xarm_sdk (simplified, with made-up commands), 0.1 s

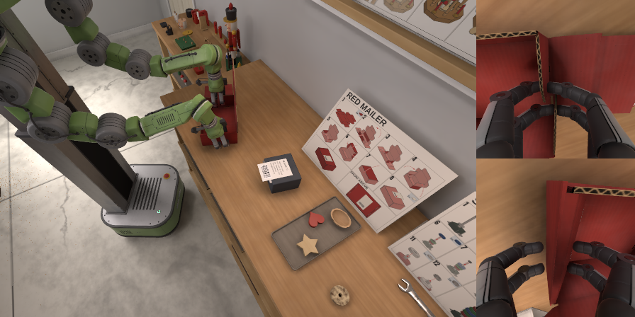R 587 -28 29, 24 24 -94, -18 96 19, 40, tips 19 -24 130, 18 32 130, -18 25 130, -18 -25 130. L 557 199 29, 6 -1 -100, 1 100 -1, 0, tips 20 -7 131, 18 -20 139, -18 -7 131, -18 7 130. Base. Camera 699 -711 870, -4 56 -82, 100 3 -4
right.set_servo_cartesian([586.9, -28.3, 28.9, 168.3, 15.9, -172.5])
right.set_gripper_position(267)
right.move_thumb(18.8, -24.0, 130.1)
right.move_index(18.4, 31.7, 130.2)
right.move_middle(-18.4, 24.6, 130.3)
right.move_ring(-18.4, -25.1, 130.2)
left.set_servo_cartesian([557.4, 198.6, 28.5, -179.7, 3.2, 179.7])
left.set_gripper_position(0)
left.move_thumb(19.7, -7.1, 130.8)
left.move_index(18.4, -20.2, 139.2)
left.move_middle(-18.4, -6.8, 130.7)
left.move_ring(-18.4, 7.4, 129.9)
base.move(0.0, 0.0, 0.0)

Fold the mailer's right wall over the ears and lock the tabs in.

right.set_servo_cartesian([580.8, -29.5, 25.5, 173.7, 9.2, -173.3])
right.set_gripper_position(276)
right.move_thumb(18.8, -23.8, 129.6)
right.move_index(18.4, 32.0, 130.2)
right.move_middle(-18.4, 24.2, 130.2)
right.move_ring(-18.4, -26.0, 130.1)
left.set_servo_cartesian([557.6, 198.8, 28.6, -179.9, 3.4, 180.0])
left.move_thumb(19.2, -19.3, 119.2)
left.move_index(18.4, 2.4, 130.0)
left.move_middle(-18.4, 17.7, 111.4)
left.move_ring(-18.4, -16.2, 112.4)
base.move(0.2, -0.1, 0.0)
